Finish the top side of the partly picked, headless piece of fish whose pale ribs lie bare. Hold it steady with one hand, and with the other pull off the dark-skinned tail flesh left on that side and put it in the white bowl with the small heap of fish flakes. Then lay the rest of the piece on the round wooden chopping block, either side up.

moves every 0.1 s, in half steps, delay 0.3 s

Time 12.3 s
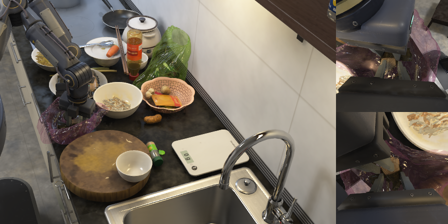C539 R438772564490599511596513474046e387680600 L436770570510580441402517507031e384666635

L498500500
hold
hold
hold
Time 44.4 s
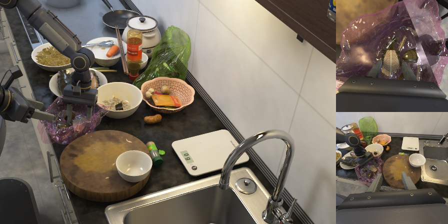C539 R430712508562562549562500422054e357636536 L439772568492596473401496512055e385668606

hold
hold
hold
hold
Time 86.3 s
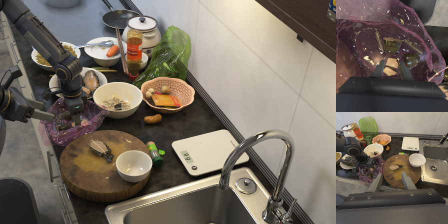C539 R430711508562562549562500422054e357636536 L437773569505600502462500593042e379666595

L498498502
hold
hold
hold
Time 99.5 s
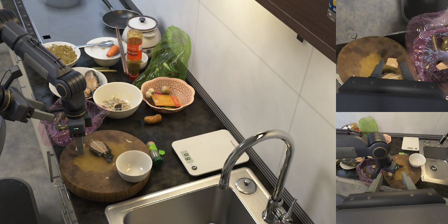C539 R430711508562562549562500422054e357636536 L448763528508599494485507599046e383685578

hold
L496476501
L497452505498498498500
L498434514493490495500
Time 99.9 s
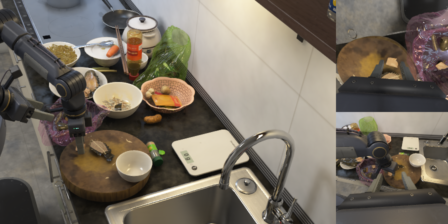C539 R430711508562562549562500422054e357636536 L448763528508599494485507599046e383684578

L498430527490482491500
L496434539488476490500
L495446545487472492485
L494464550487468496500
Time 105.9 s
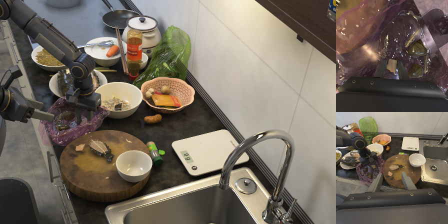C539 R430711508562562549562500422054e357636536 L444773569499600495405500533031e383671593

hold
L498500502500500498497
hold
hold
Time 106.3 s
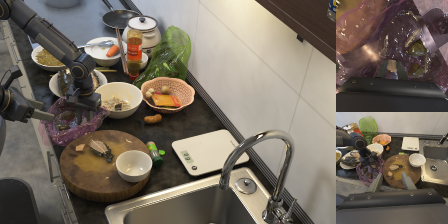C539 R430711508562562549562500422054e357636536 L444773569498600495406500533026e383671593

hold
hold
hold
hold
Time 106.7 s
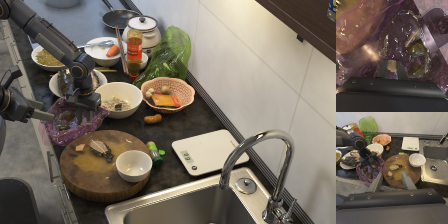C539 R430711508562562549562500422054e357636536 L444773570499600495406501533025e383671593

L498498500
hold
hold
hold
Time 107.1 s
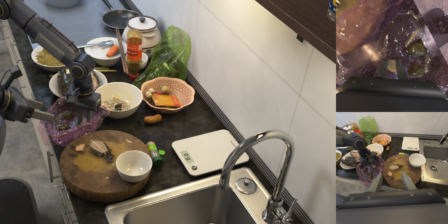C539 R430711508562562549562500422054e357636536 L444773570499600495406501533025e383671593

hold
hold
hold
hold
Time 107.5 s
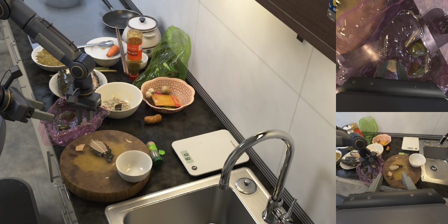C539 R430711508562562549562500422054e357636536 L444773570499600495406501533025e383671593

hold
hold
hold
hold
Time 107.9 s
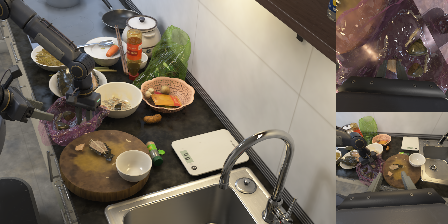C539 R430711508562562549562500422054e357636536 L444773570499600495406501533025e383671593

hold
hold
hold
hold
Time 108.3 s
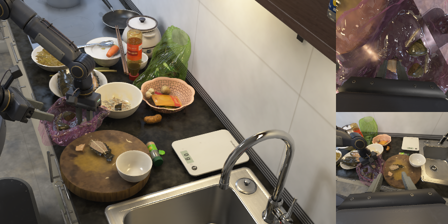C539 R430711508562562549562500422054e357636536 L444773570499600495406501533025e383671593

hold
hold
hold
hold
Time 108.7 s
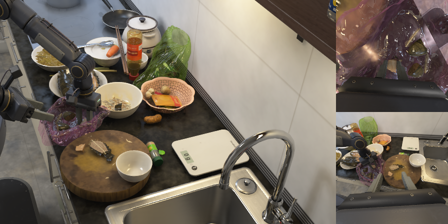C539 R430711508562562549562500422054e357636536 L444773570499600495406501533025e383671593

hold
hold
hold
hold
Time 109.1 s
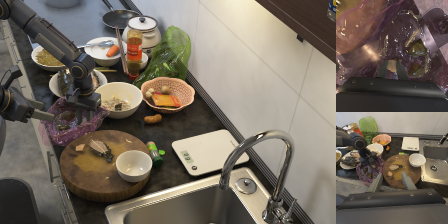C539 R430711508562562549562500422054e357636536 L444773570499600495406501533025e383671593

hold
hold
hold
hold
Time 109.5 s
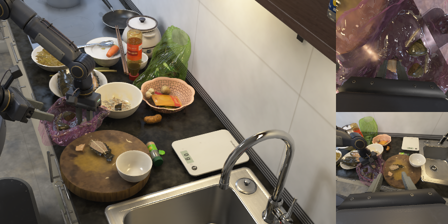C539 R430711508562562549562500422054e357636536 L444773570499600495406501533025e383671593

hold
hold
hold
hold
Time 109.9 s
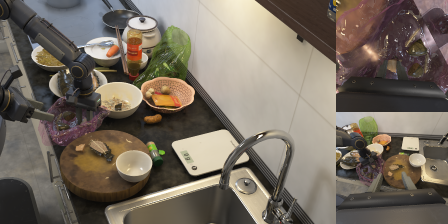C539 R430711508562562549562500422054e357636536 L444773570499600495406501533025e383671593

hold
hold
hold
hold
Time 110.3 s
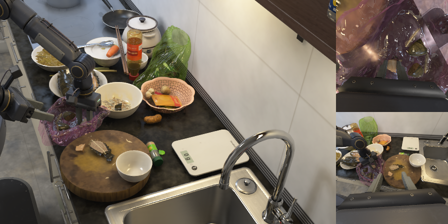C539 R430711508562562549562500422054e357636536 L444773570499600495406501533025e383671593

hold
hold
hold
hold
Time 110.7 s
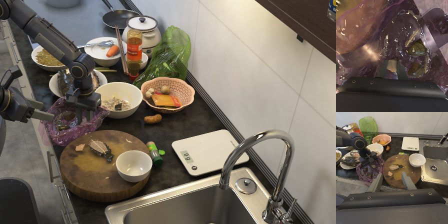C539 R430711508562562549562500422054e357636536 L444773570499600495406501533025e383671593

hold
hold
hold
hold
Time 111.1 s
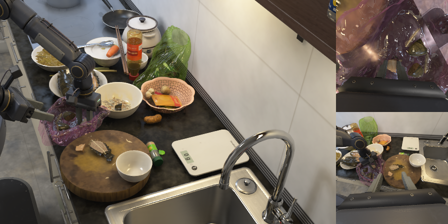C539 R430711508562562549562500422054e357636536 L444773570499600495406501533025e383671593

L496498501500500500504
hold
L498498500
hold
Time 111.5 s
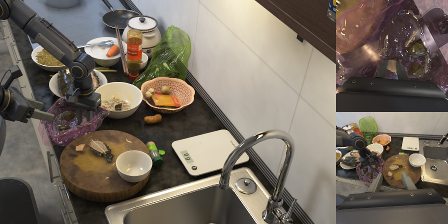C539 R430711508562562549562500422054e357636536 L444773570499600495406501533025e383671593

hold
hold
hold
hold
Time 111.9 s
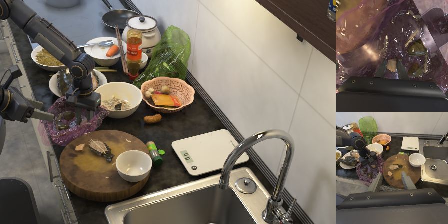C539 R430711508562562549562500422054e357636536 L444773569499600495406501533029e383671593

hold
hold
hold
hold
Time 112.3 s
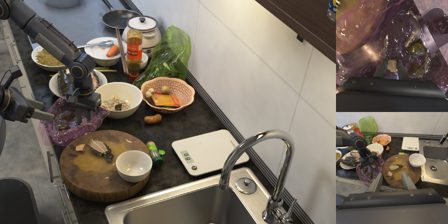C539 R430711508562562549562500422054e357636536 L444773569499600495406501533029e383671593

hold
hold
hold
hold
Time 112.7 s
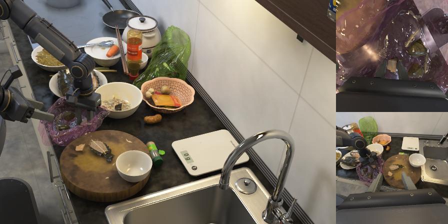C539 R430711508562562549562500422054e357636536 L444773569499600495406501533029e383671593

hold
hold
hold
hold
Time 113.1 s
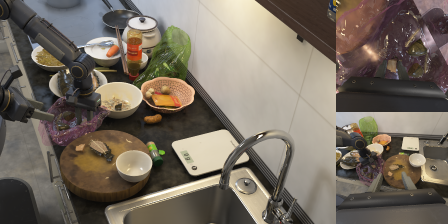C539 R430711508562562549562500422054e357636536 L444773569499600495406501533029e383671593

hold
hold
hold
hold
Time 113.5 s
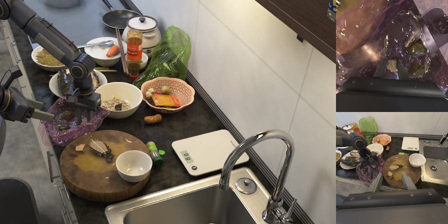C539 R430711508562562549562500422054e357636536 L444773569499600495406501533029e383671593

hold
hold
hold
hold
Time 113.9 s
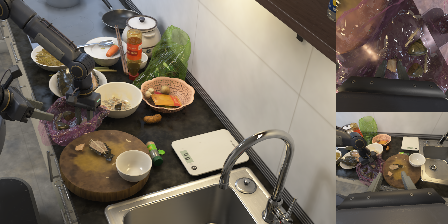C539 R430711508562562549562500422054e357636536 L444773569499600495406501533029e383671593

hold
hold
hold
hold
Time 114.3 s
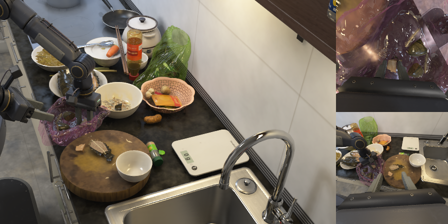C539 R430711508562562549562500422054e357636536 L444773569499600495406501533029e383671593

hold
hold
hold
hold
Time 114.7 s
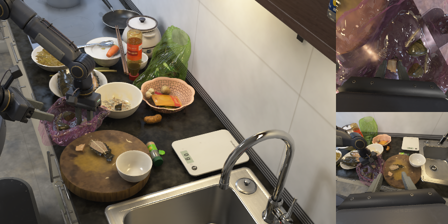C539 R430711508562562549562500422054e357636536 L444773569499600495406501533029e383671593

hold
hold
hold
hold
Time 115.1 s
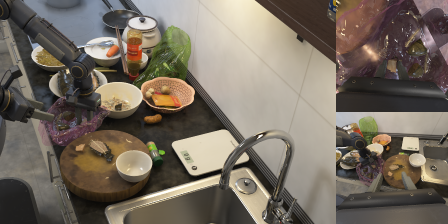C539 R430711508562562549562500422054e357636536 L444773569499600495406501533029e383671593

hold
hold
hold
hold
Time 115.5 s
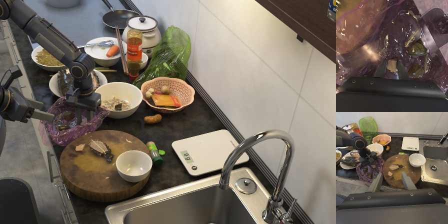C539 R430711508562562549562500422054e357636536 L444773569499600495406501533029e383671593

hold
hold
hold
hold
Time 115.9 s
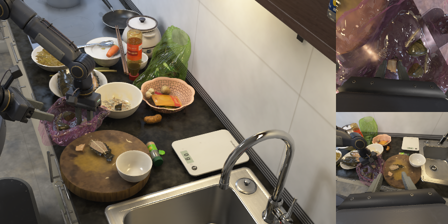C539 R430711508562562549562500422054e357636536 L444773569499600495406501533029e383671593

hold
hold
hold
hold
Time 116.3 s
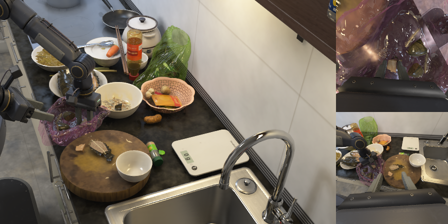C539 R430711508562562549562500422054e357636536 L444773569499600495406501533029e383671593

hold
hold
hold
hold
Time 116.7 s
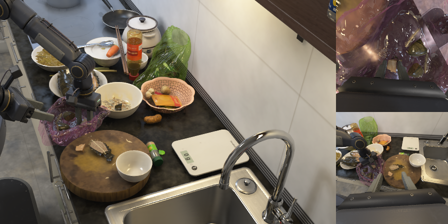C539 R430711508562562549562500422054e357636536 L444773569499600495406501533029e383671593

hold
hold
hold
L498498500500500500497
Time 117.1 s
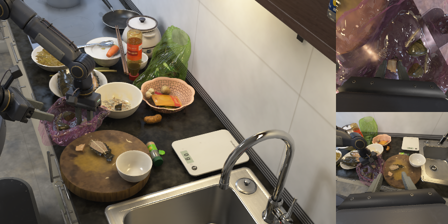C539 R430711508562562549562500422054e357636536 L444773569499600495406501533029e383671593

hold
hold
L496498503500500500496
hold
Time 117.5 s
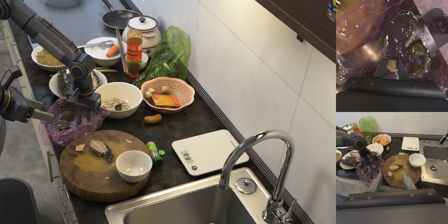C539 R430711508562562549562500422054e357636536 L444773569499600495406501533029e383671593

hold
hold
hold
hold
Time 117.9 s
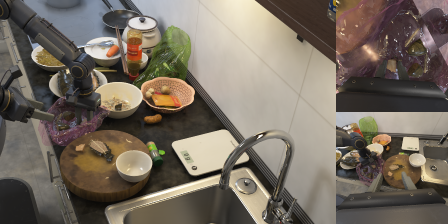C539 R430711508562562549562500422054e357636536 L444773570499600495406500533027e383671593

hold
hold
hold
hold
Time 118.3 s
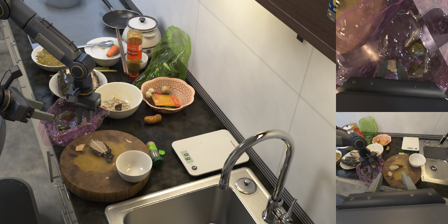C539 R430711508562562549562500422054e357636536 L444773570499600495406500533026e383671593

hold
hold
hold
hold
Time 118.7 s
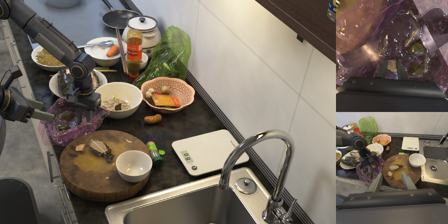C539 R430711508562562549562500422054e357636536 L444773570499600495406500533026e383671593

hold
L498496500
L498494500
L498490500
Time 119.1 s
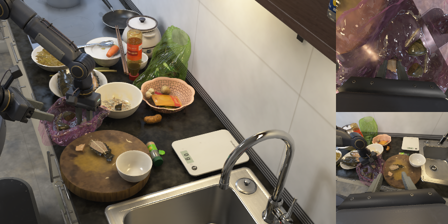C539 R430711508562562549562500422054e357636536 L444773570499600495406500533026e383671593

L498486500
L498480500
L498474500
L498472502
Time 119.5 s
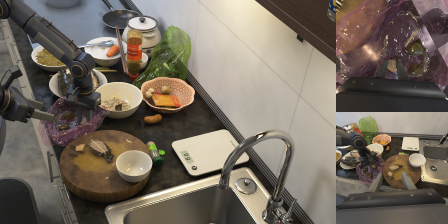C539 R430711508562562549562500422054e357636536 L444772570499600495406500533026e383670593

L498474502
L498484500
hold
hold
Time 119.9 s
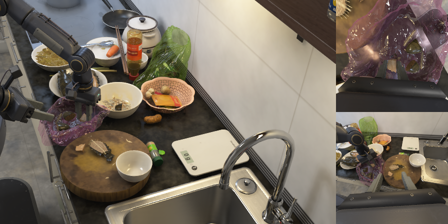C539 R430711508562562549562500422054e357636536 L444767570499600495406501533026e381668594

hold
hold
hold
hold
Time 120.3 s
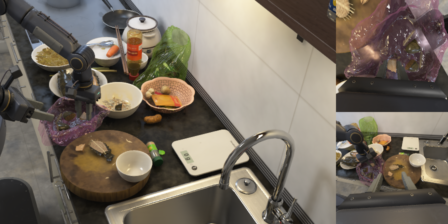C539 R430711508562562549562500422054e357636536 L444766569499600495406500533026e380668594

hold
hold
hold
hold
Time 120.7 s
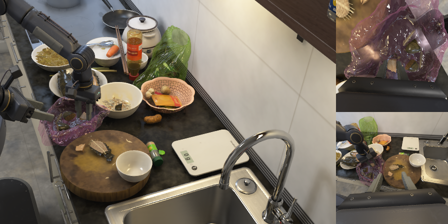C539 R430711508562562549562500422054e357636536 L444766569499600495406500533026e381668594

hold
hold
hold
hold
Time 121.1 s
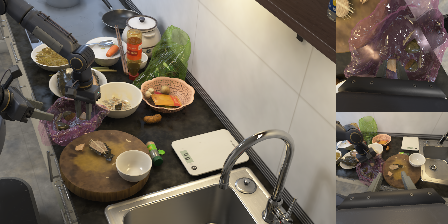C539 R430711508562562549562500422054e357636536 L444766569499600495406500533026e381668594

hold
hold
hold
hold
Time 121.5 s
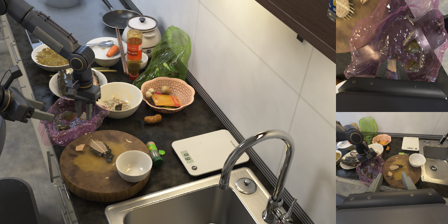C539 R430711508562562549562500422054e357636536 L444766569499600495406500533026e381668594

hold
hold
hold
hold
